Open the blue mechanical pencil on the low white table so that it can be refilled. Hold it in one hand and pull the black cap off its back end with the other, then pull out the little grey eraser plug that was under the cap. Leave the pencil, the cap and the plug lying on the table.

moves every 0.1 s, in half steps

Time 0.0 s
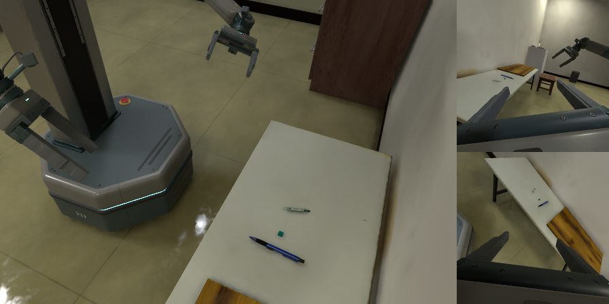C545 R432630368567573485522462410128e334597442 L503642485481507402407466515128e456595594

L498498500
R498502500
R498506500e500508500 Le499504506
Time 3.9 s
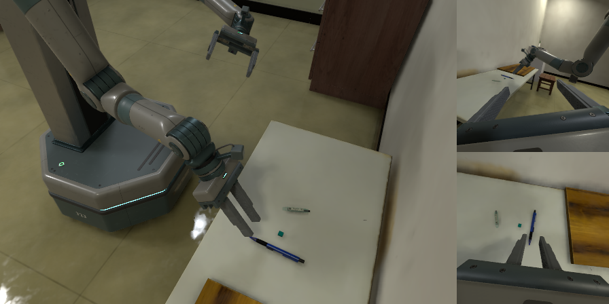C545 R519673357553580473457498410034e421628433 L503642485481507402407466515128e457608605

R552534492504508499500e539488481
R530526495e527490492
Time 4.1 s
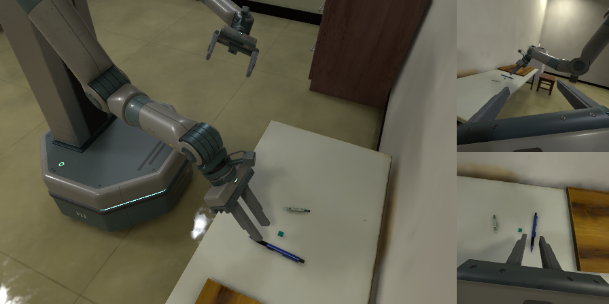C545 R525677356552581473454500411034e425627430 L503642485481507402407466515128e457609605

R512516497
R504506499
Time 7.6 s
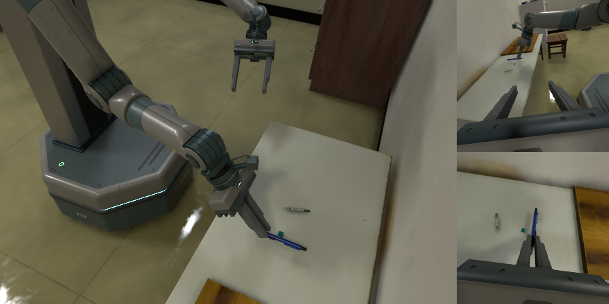C545 R527680358554581475458500409010e426627430 L519653467487546412402507518085e480605594

R507472556500464500500 L546526452528506462500
R509484564502458500500 L546526452528506461492
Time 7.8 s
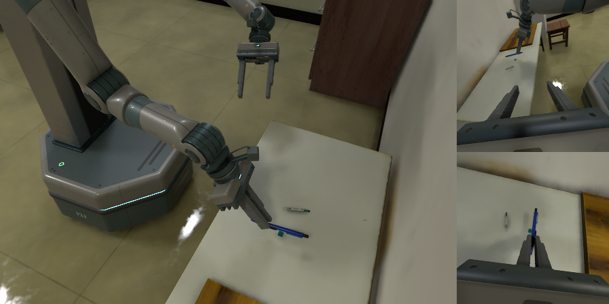C545 R528677364556581482470500405010e425627429 L524656462492556418404518522068e485605590

R508490568502456500500 L547526454528506461500
R508492570501454498500 L546526452528506461491
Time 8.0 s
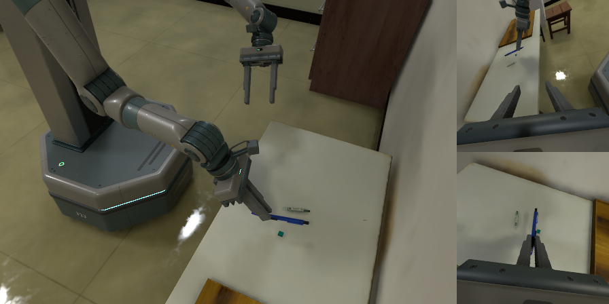C545 R529677370558581490483500401010e423628428 L528659458497563423407528526059e489605585

R508492570500454498500e479508472 L549526453528506461500
R507492570500454500500e482506469 L549526453528506461492
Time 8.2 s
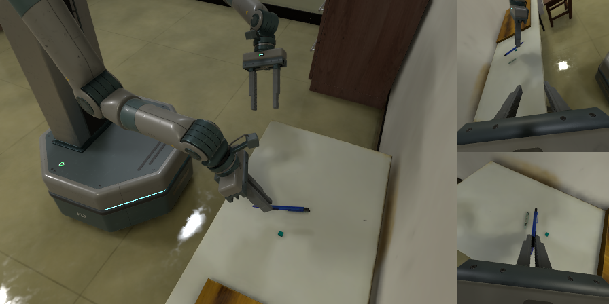C545 R530676375559581496493500400010e421629426 L532660455502568427411534529059e492605579

R506492568500454500500 L549524455528504461500
R505492571502454500500 L551524455528504461491
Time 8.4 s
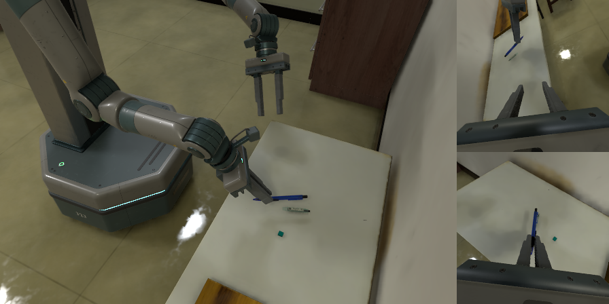C545 R531675382559581506511499401010e419629424 L537664450511574434417543535042e495607573

R504492569502454500500 L549522453526506461500
R505492571502454500500 L550522453528506461492
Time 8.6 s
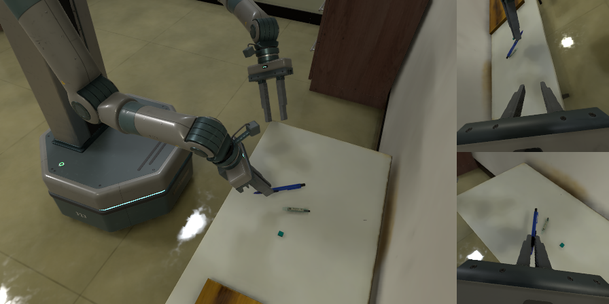C545 R531675389557581514525500403010e419629422 L542666445518577439423550541034e496608566

R504492569502454500500 L549522455528506462500
R504492569500454500500 L549522455528504462491
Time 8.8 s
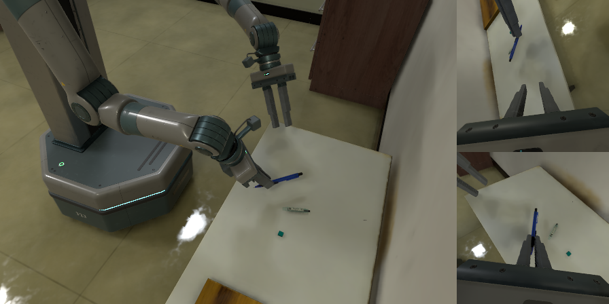C545 R531675395555581522538500407010e419629420 L546668441526580446430555546025e498608559

R504490569500454500500 L545520456524504463500
R504490569500454500500 L539518456523504466500
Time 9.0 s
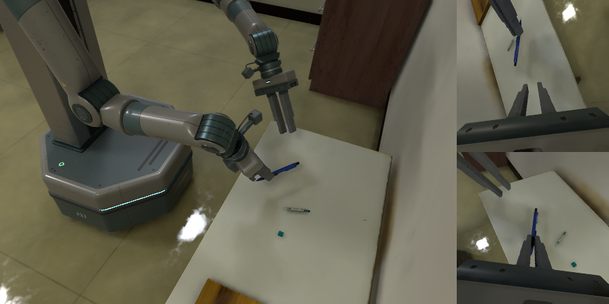C545 R532674401551581529550499414010e421628418 L550670437534580451437558551025e499609552

R502492561502458500500 L527516459518504473500
R500492553502464500500 L515514461512504483497
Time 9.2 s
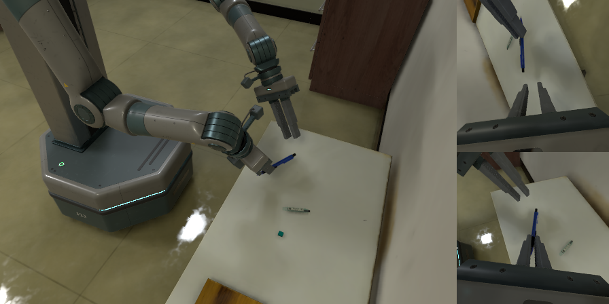C545 R532673406547581536561500421010e422627416 L553672434540580455442560556022e499609545

R501492541502474500500 L501514469508502490500
R501494529500482500500 L495510472
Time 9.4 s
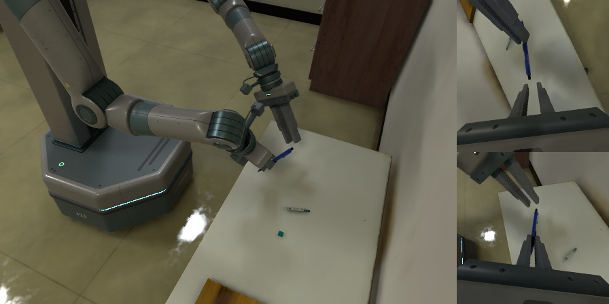C545 R532673410544581540567500426010e424627415 L553673431542580457444560557022e499610541

R500496516500490500500 L491508481
L492504485
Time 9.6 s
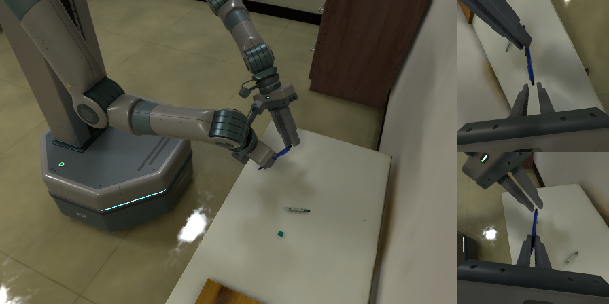C545 R532673411543581541569500428010e425626415 L552674429542580457445560557022e498610539

hold
hold
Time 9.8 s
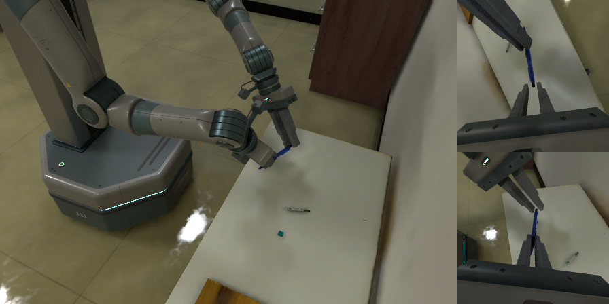C545 R532673411543581541569500428010e425626415 L552674428542580457445560557022e498610538

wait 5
R500498502 L499496502
hold
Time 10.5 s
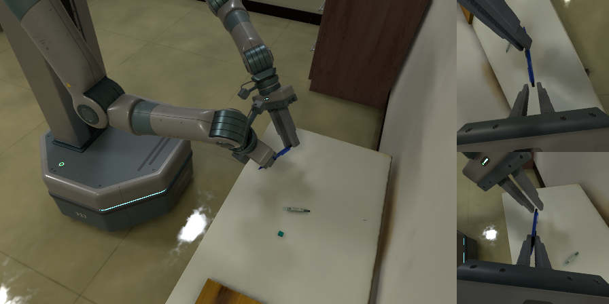C545 R533673411543581541569500428010e425626415 L552674429542580457445560557022e498610538

hold
L498498500
hold
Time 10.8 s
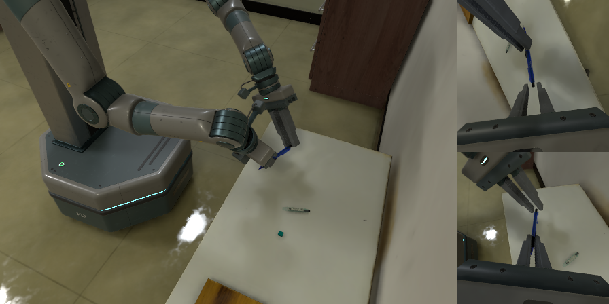C545 R533673411543581541569500428010e425626415 L552674429542580457444560557022e498610538

L498500500500500500494
L500504500
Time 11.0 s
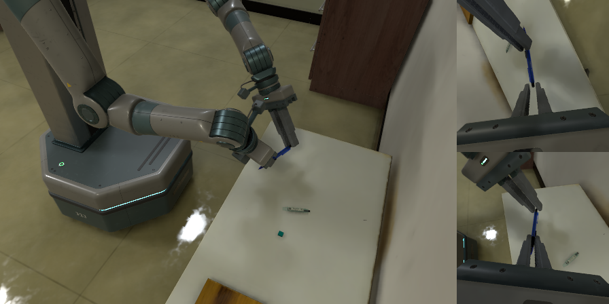C545 R533673411543581541569500428010e425626415 L552674429542580457444560557016e498610538

L500504500
hold
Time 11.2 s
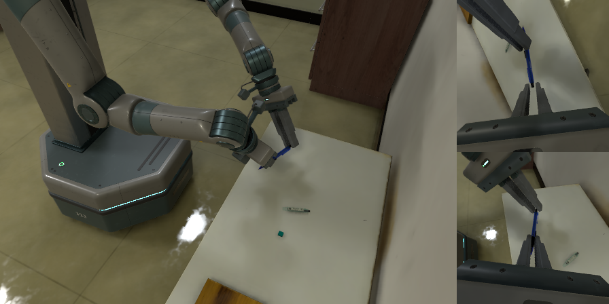C545 R533673411543581541569500428010e425626415 L552675429542580457444560557016e497610538

hold
L498498500500500500484
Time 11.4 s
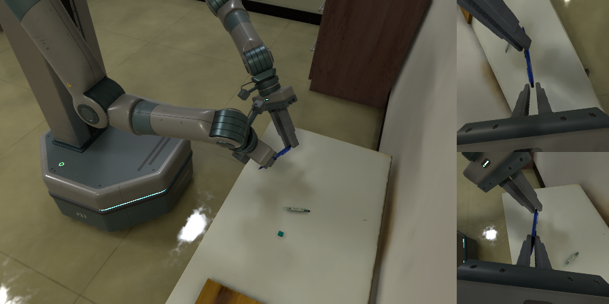C545 R533673411543581541569500428010e425626415 L552675429542580457444560557007e497610538

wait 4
L500498502
L503498505
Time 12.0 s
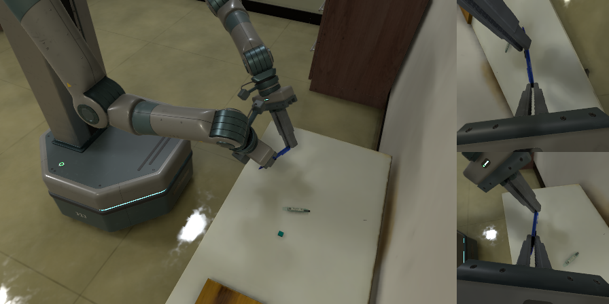C545 R533673411543581541569500428010e425626415 L552675429542580457444560557007e497610538

L509498510
L514498515
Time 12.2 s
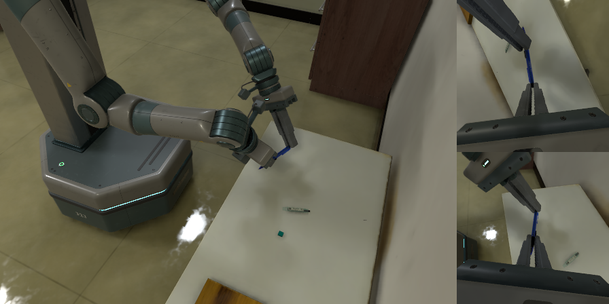C545 R533673411543581541569500428010e425626415 L552675429542580457444560557007e498610538

L522498522
L527500526
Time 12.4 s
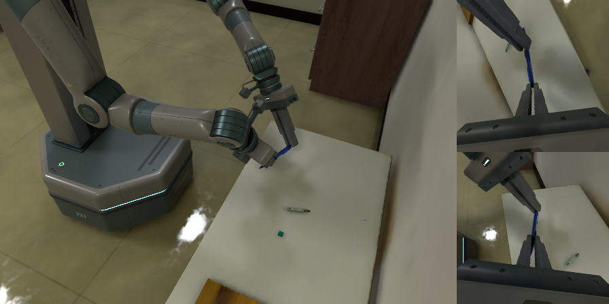C545 R533673412543580541569500428010e425626415 L552675429541580456444560557007e498610539

L527500526
L516498517
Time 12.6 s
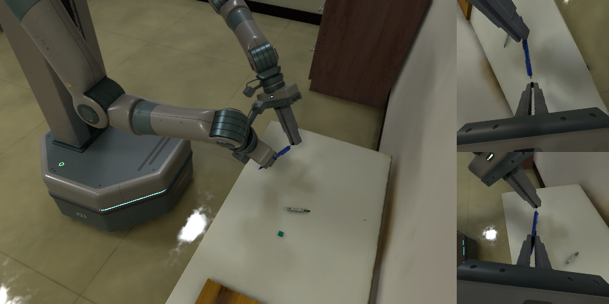C545 R533673411543581541569500428010e425626415 L556675433542580457444560557007e499609541

L513498513
L509498510
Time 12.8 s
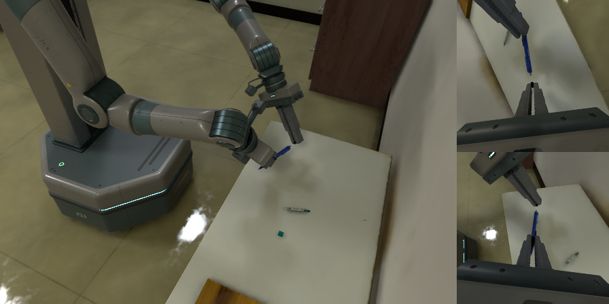C545 R533673411543581541569500428010e425626415 L557675434542580457444560557007e500609542

hold
hold
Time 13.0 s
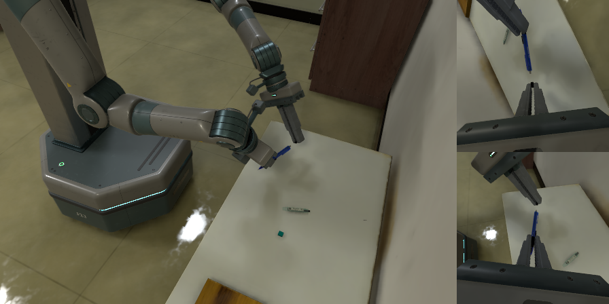C545 R533673411543581541569500428010e425626415 L558675434542580457444560557007e500608542

hold
L497500505502500501500
L494504510505500505500
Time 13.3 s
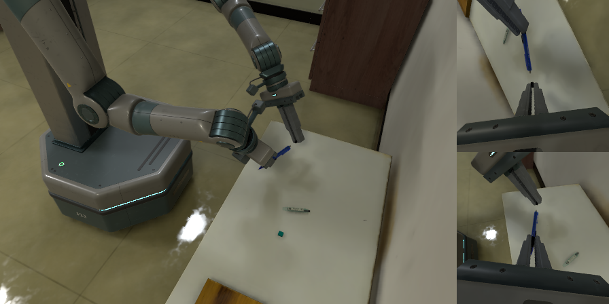C545 R533673411543581541569500428010e425626415 L558675435542580457444560557007e500608542

L490510519511500512500
L488514528517500519500
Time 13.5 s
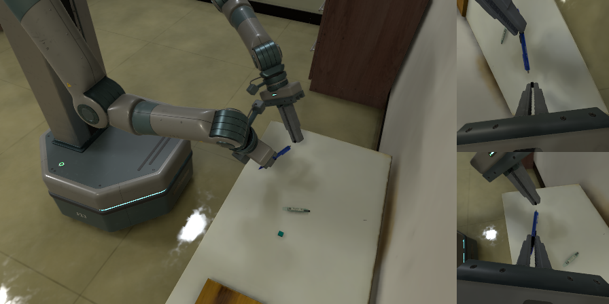C545 R533673411543581541569500428010e425626415 L557676435541581458443558558007e501608542

L484520537524500523500
L484522543529500526500
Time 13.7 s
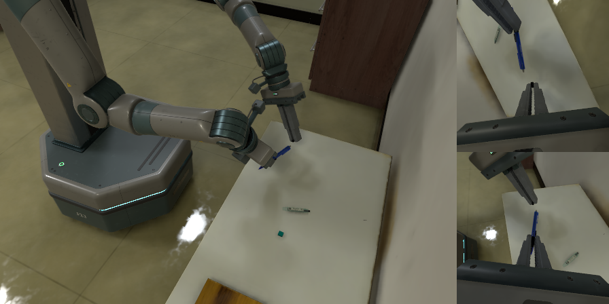C545 R533673411543581541569500428010e425626415 L556678439534587465439549562007e503606541

L478524546532500529500
L478522546532500529500
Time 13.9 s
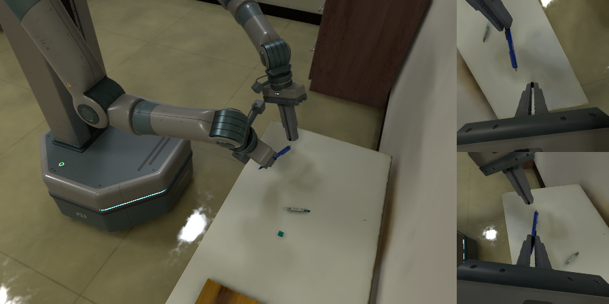C545 R533673411543581541569500428010e425626415 L555680443527592473436538566007e505604539

L476522547530500530500
L478520544530500530500
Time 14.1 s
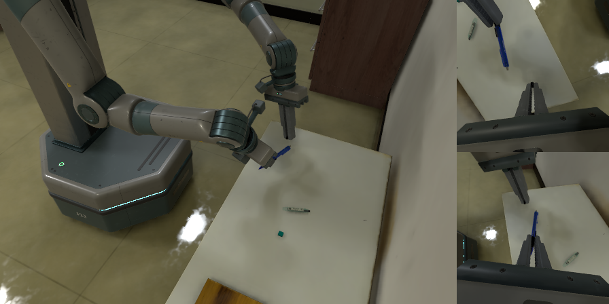C545 R533673411543581541569500428010e425626415 L552682447518597482433526569007e507602536

L479520542527500528500
L482520537524500525500
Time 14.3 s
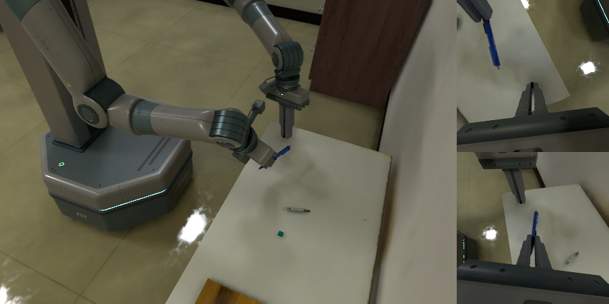C545 R533673411543581541569500428010e425626415 L551684451509599490431514571007e509600532

L486520528519500518500
L491516521513500511500
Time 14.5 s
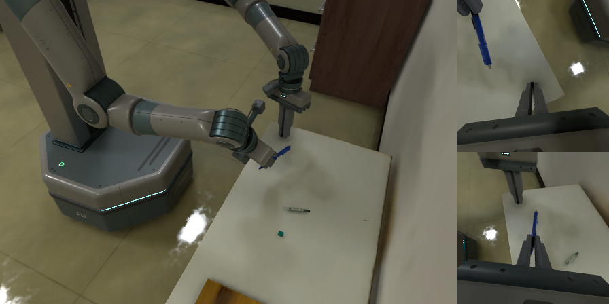C545 R533673411543581541569500428010e425626415 L550686453504600495430506572007e509598529

L495512512
L497508505
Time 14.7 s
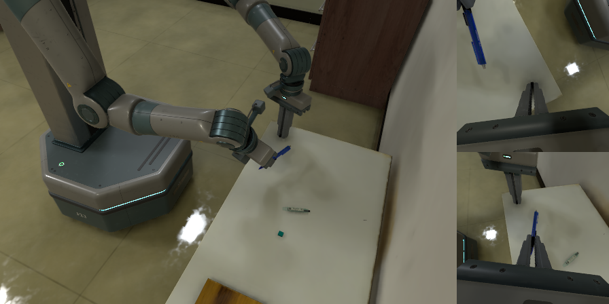C545 R533673411543581541569500428010e425626415 L549688455500600499430501572007e509598527

L499504502
hold
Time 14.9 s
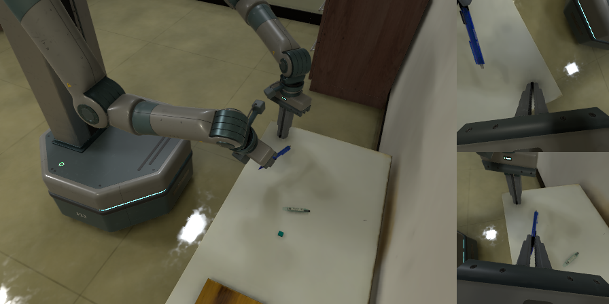C545 R533673411543581541569500428010e425626415 L549688455500600499430501572007e509598527

hold
hold
L498500500500500500512
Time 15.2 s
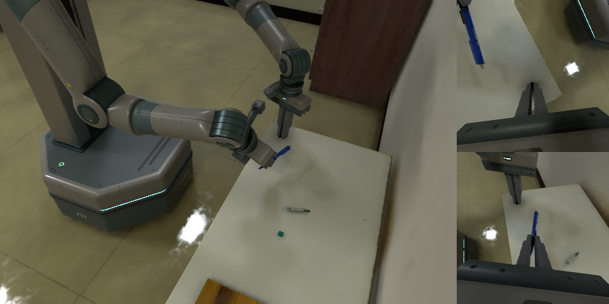C545 R533673411543581541569500428010e425626415 L549688455500600499430501572007e509598527

hold
hold
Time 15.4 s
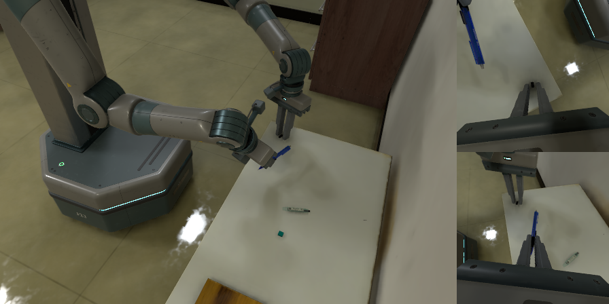C545 R533673411543581541569500428010e425626415 L549688455500600499430501572019e509598527

L498496500
L500490498500500498500
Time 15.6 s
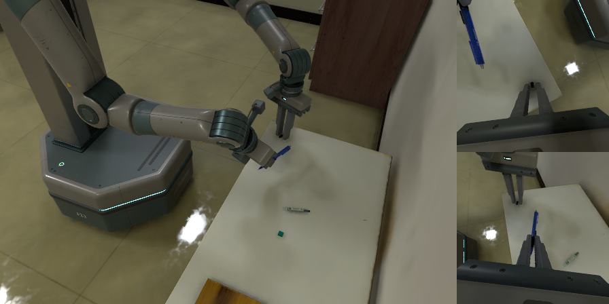C545 R533673411543581541569500428010e425626415 L549688455500600500430501572019e509598527

L502480491495500495500e496506509
R498496500 L506472482489500488500e496508519
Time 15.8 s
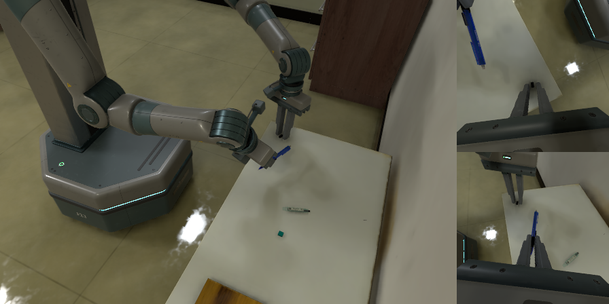C545 R533673411543581541569500428010e425626415 L549687454501600499430502572019e509598528

L508470471482500484500
L509470459476500477500
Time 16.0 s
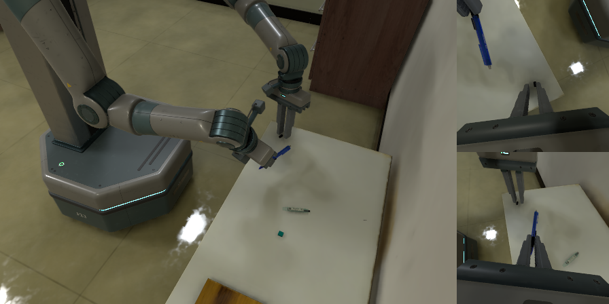C545 R533673411543581541569500428010e425626415 L550685452506600494431508571019e509599531

L509472453473500474500
L510472448471500472500
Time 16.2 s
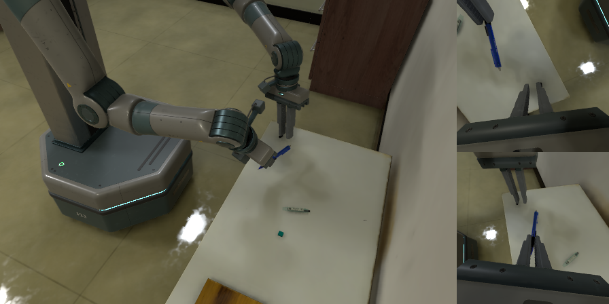C545 R533673411543581541569500428010e425626415 L550683449511599488431516571019e508601534

L510474448469500472500
L512472448468500471500
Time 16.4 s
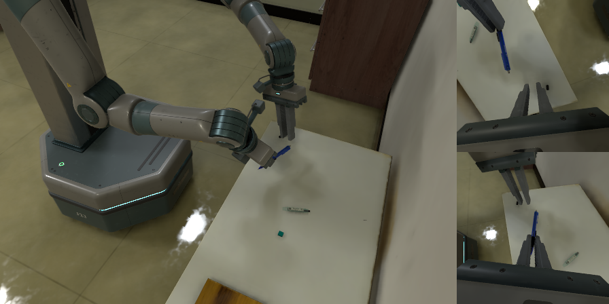C545 R533673411543581541569500428010e425626415 L552680443522595478434531568019e506603537

L510472448468500471500
L508472449471500472500
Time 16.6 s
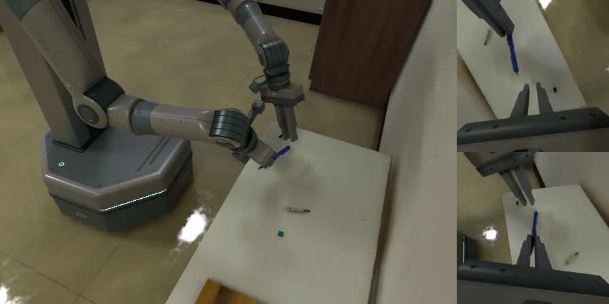C545 R533673411543581541569500428010e425626415 L553678439530590469437543565019e504605539

L503476454474500475500
L499482459479500480500
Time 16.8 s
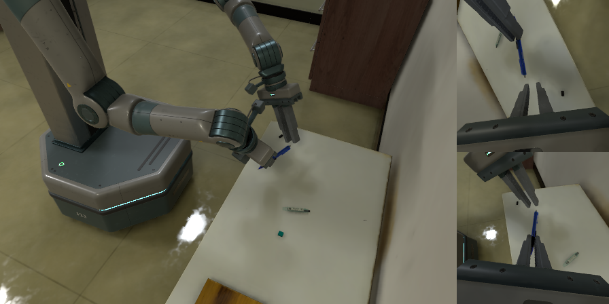C545 R533673411543581541569500428010e425626415 L553676436535586463440551562019e502607540

L493488469487500487500
L492492475492500494500
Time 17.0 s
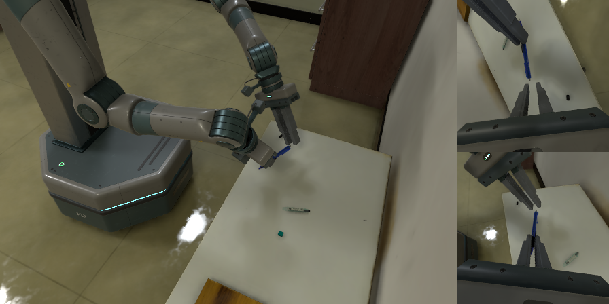C545 R533673411543581541569500428010e425626415 L553675431541581458443559558019e500609540

L492496483
L493500489
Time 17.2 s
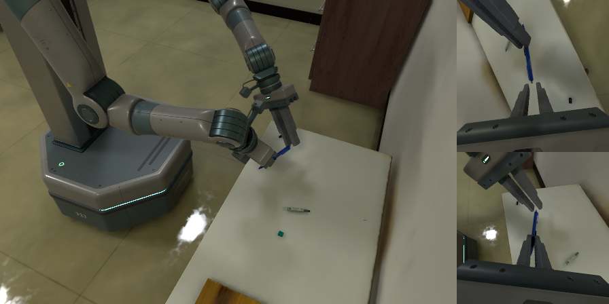C545 R533673411543581541569500428010e425626415 L552674430541580456444560557019e499609539

L495500497500500498500
hold
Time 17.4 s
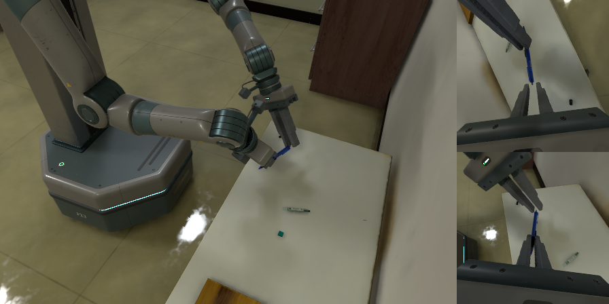C545 R533673411543581541569500428010e425626415 L552674429541580456444560557019e499609539

hold
hold
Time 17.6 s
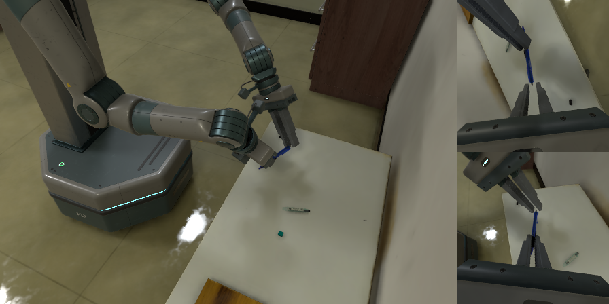C545 R533673411543581541569500428010e425626415 L552674429542580456444561557019e499609539

hold
L500498500500500500497
L500496500
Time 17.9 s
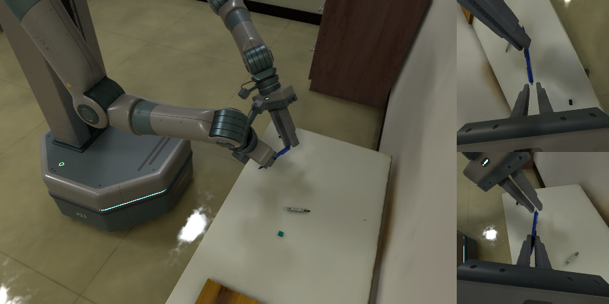C545 R533673411543581541569500428010e425626415 L552675429542580456444561557016e499609539

hold
L498496500500500500484
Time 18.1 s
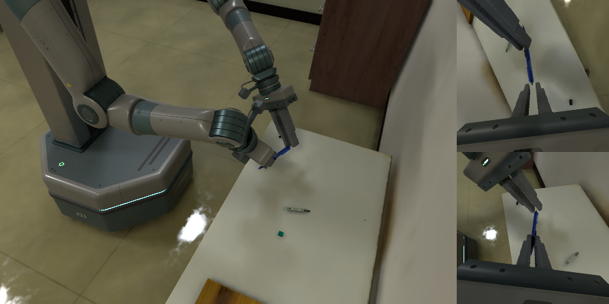C545 R533673411543581541569500428010e425626415 L552674429542580456444560557016e499609539

hold
hold
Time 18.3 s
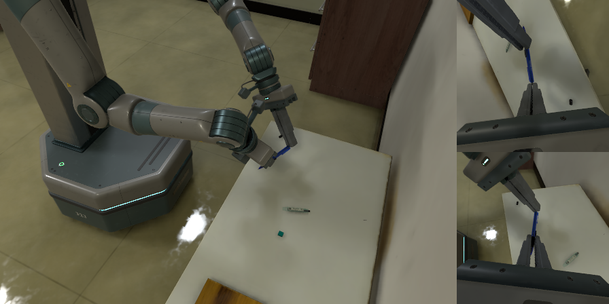C545 R533673411543581541569500428010e425626415 L552674429542580456444560557002e499609539

L500498502
L503498505
L509498510
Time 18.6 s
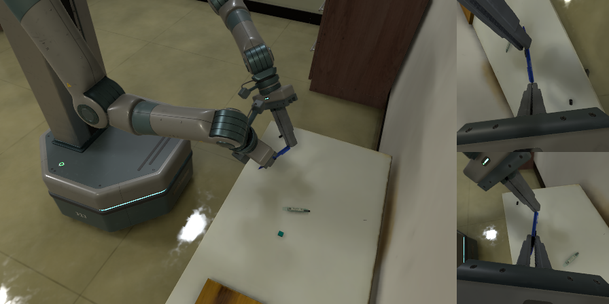C545 R533673411543581541569500428010e425626415 L552674429542580456444560557002e499609539

L511498514
L514498515
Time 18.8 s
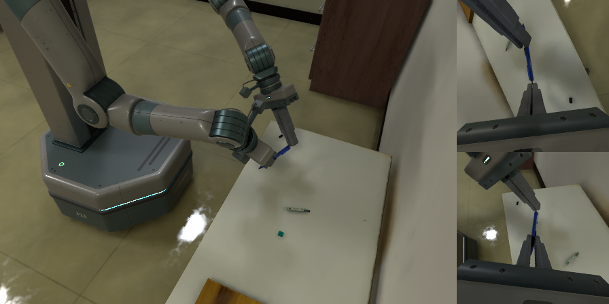C545 R533673411543581541569500428010e425626415 L553674430542580456444560557002e499609540

L511498514
L511498512
